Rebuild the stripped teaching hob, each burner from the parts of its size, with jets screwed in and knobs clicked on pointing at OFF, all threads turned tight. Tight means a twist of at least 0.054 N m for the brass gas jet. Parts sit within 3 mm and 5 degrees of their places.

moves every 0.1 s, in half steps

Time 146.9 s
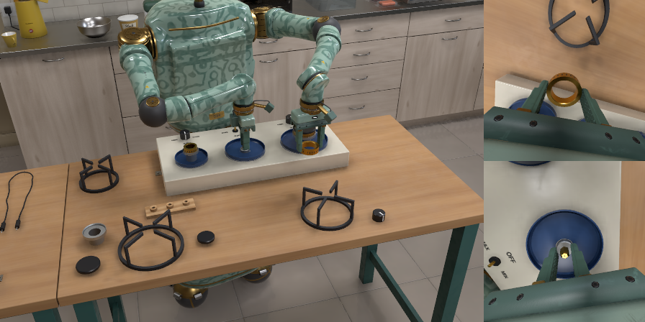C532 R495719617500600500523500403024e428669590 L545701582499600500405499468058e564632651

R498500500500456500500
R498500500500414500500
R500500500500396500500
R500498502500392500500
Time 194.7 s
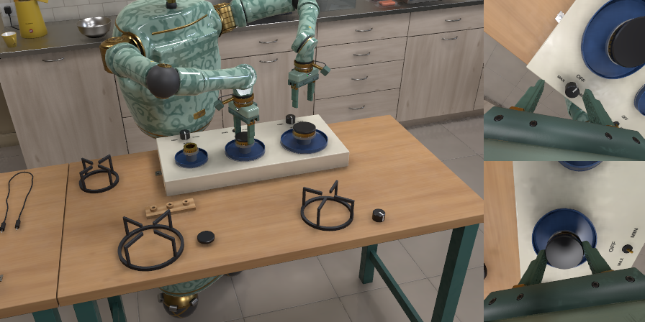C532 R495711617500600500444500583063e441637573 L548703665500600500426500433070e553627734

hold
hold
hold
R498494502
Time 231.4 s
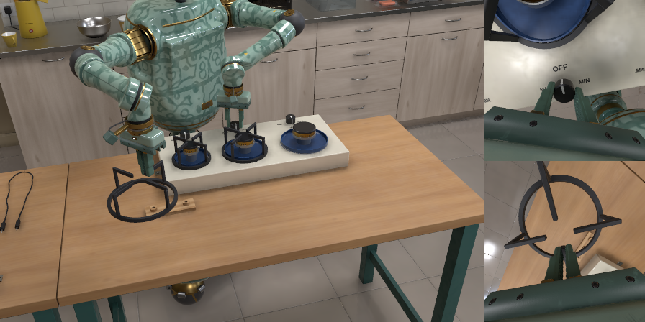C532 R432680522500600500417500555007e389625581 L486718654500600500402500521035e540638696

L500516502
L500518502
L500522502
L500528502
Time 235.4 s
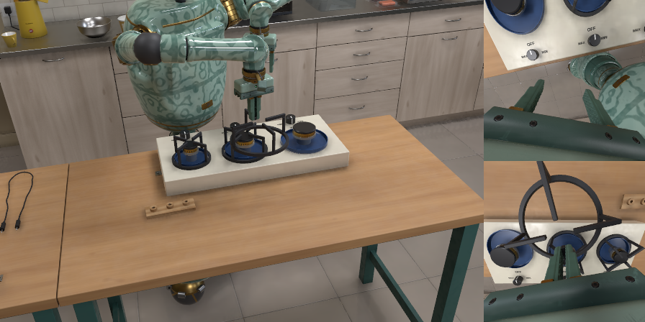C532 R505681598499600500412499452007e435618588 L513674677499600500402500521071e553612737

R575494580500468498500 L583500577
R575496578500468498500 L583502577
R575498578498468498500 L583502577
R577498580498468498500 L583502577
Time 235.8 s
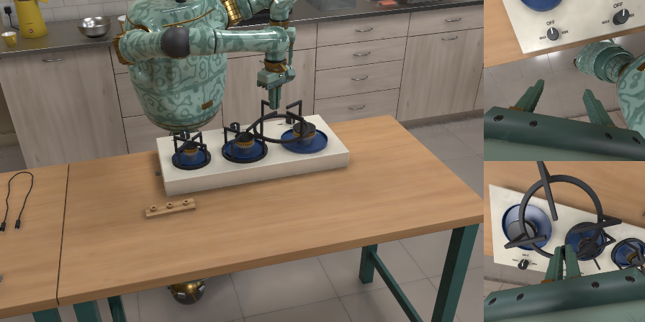C532 R522681616499600500427499432007e452619600 L531674693499600500402499521071e555619761

R575504580500470498500 L581504577
R573514574500470498500 L577508574
R557540556498474498500 L563514559
R536564536498480498500 L547518543
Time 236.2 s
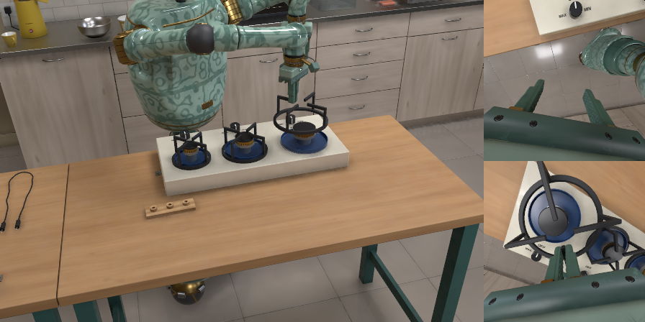C532 R537686632499600500444499417007e467624615 L546676708499600500402499521071e552626780

R516568514500490498500 L525512523
R504556502
R500530496 L498500502500500498500
R498508498
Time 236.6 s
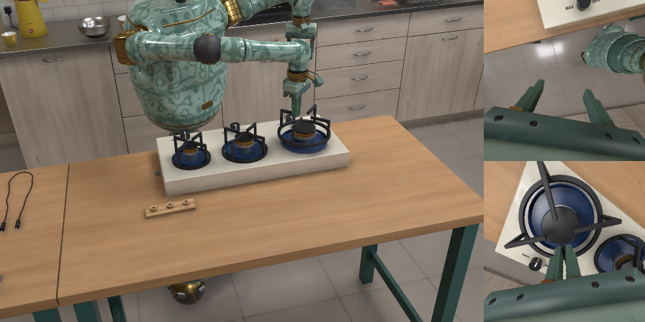C532 R539699634499600500447500415007e470631617 L550677710500600500402500521071e550629783

hold
hold
hold
hold
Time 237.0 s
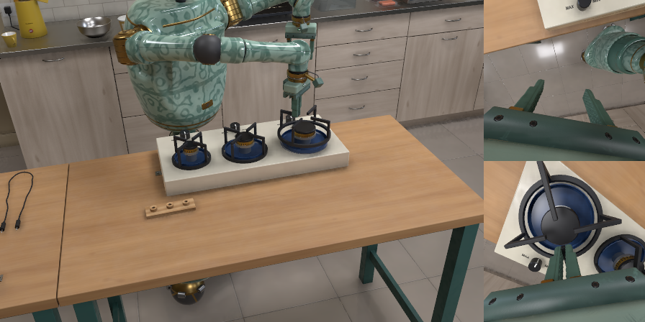C532 R539699634499600500447499415007e470632617 L550677711500600500402500521071e550629783

R498494498 L498498500
R498494498500500498500 L498498498
hold
hold
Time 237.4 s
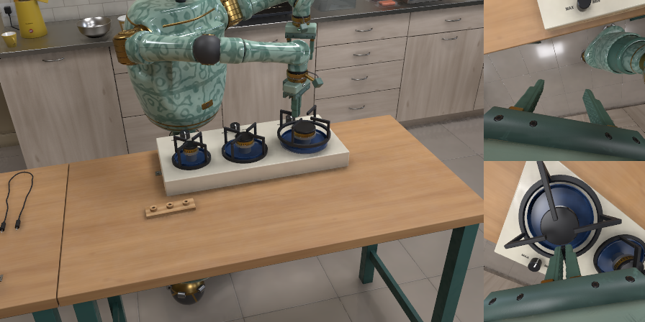C532 R539699633500600500447500415007e470631617 L550677710500600500402500521071e551629782

hold
R500510500
R502524502
R502526502500500498500
R500518502
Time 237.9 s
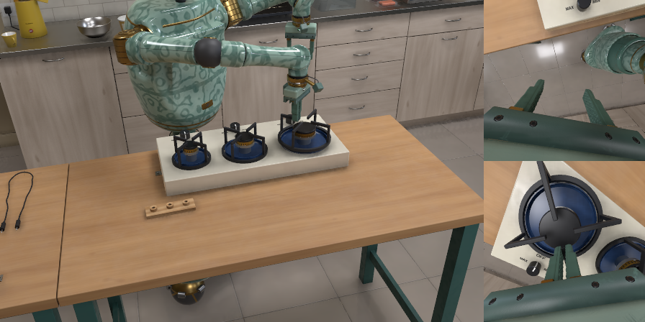C532 R540703633500600500447500415007e470634617 L550677710500600500402500521071e551629782

R498512500
R498508500
hold
R500500500500500498511
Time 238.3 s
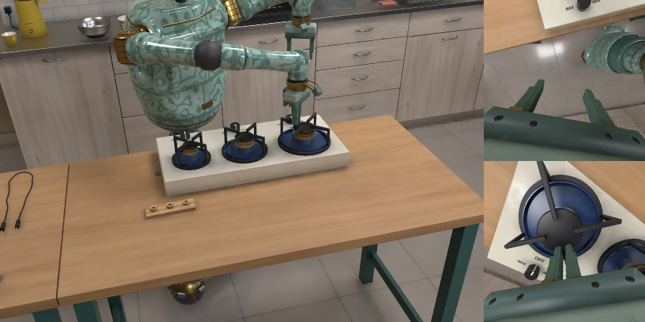C532 R539706633500600500447500415007e470636617 L550677710500600500402500521071e551629782

hold
hold
hold
R498496500
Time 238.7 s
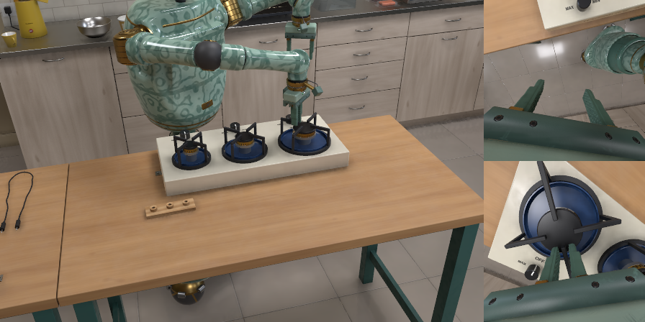C532 R540706633501600500447501415018e470636617 L550677710500600500402500521071e551629782

R498480502
R498460502
R498436502
R496420502
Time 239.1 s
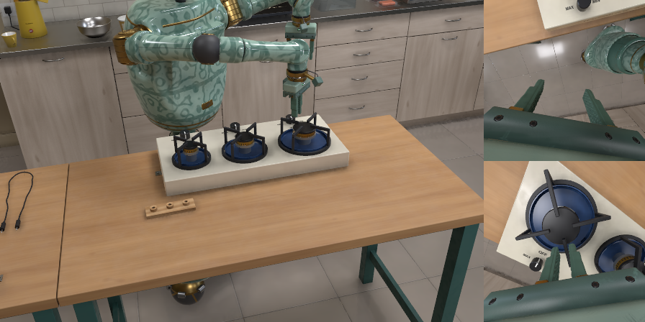C532 R539696634501600500447501415018e470631616 L550677710500600500402500521071e551629782

R493410507
R490410515498500502540
R482424532498500502540
R473448545500500500540
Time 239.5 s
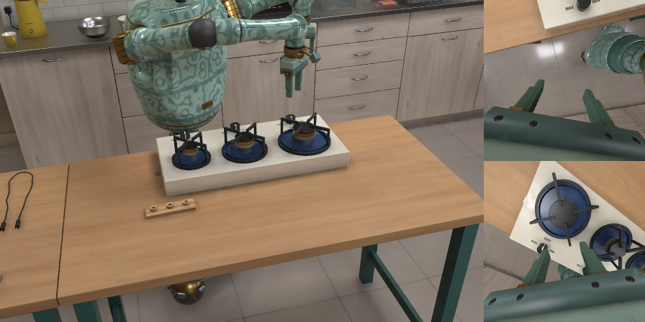C532 R537678639501600499447500415058e468620618 L550677710500600500402500521071e551629782

R473478545500500500516
R476500539
R487508524
hold
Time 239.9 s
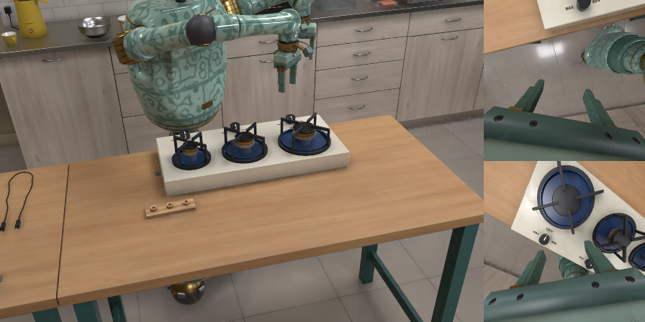C532 R533678645501600499447500415070e466617617 L550677710500600500402500521071e551629782

hold
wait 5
R498500502
hold
hold
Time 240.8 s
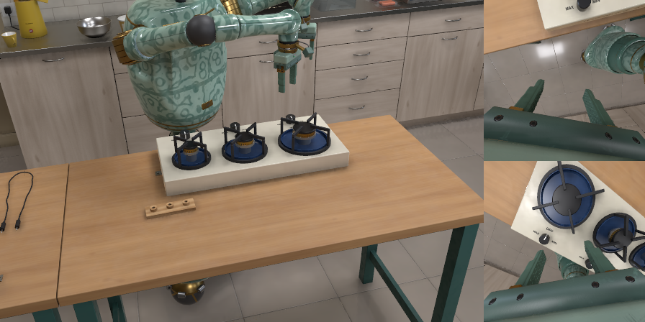C532 R533678645500600500447500415070e466617617 L550677710500600500402500521071e551629782

R500500500
hold
hold
hold
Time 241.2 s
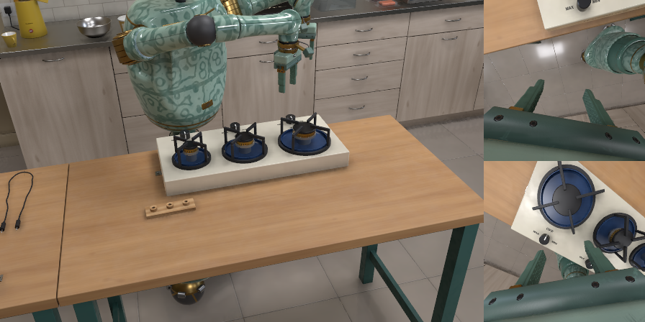C532 R533678645500600500447500415070e466617617 L550677710500600500402500521071e551629782

hold
hold
hold
hold
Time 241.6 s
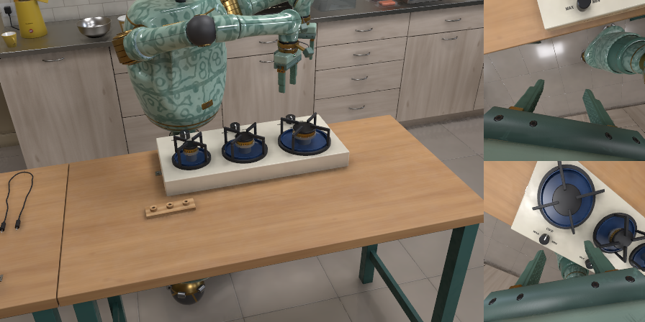C532 R533678645500600500447500415070e466617617 L550677710500600500402500521071e551629782

done
